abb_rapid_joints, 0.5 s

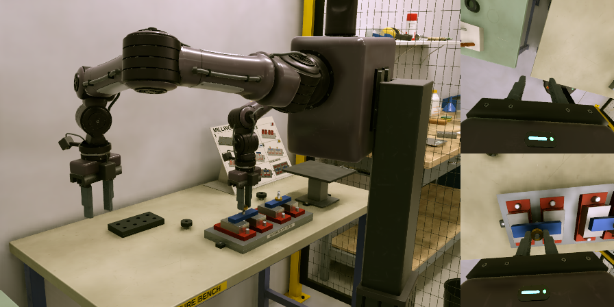R joints 82 40 -113 108 -65 -15 168, 389 -154 962, 0 0 -100, -20 -98 0, 24. L joints 115 67 -125 98 -77 8 120, 462 392 1108, 0 0 -100, 0 -100 0, 48. Torso joints 907. Base. Camera -318 1093 1500, 51 -83 -25, -85 -53 1
T_ROB_R: MoveAbsJ [81.9,39.8,-112.6,108.5,-65.3,-14.9,168.0], vmax, fine, tool0;
T_ROB_R: g_MoveTo 24.2;
T_ROB_L: MoveAbsJ [115.2,66.6,-125.1,98.5,-77.0,7.6,119.6], vmax, fine, tool0;
T_ROB_L: g_MoveTo 47.9;
Set_torso [906.7];
Set_base [0.0,0.0,0.0];

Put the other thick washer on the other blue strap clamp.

T_ROB_R: MoveAbsJ [80.4,39.1,-113.0,106.8,-63.9,-15.7,166.9], vmax, fine, tool0;
T_ROB_R: g_MoveTo 0.0;
Set_base [0.0,-0.1,0.0];
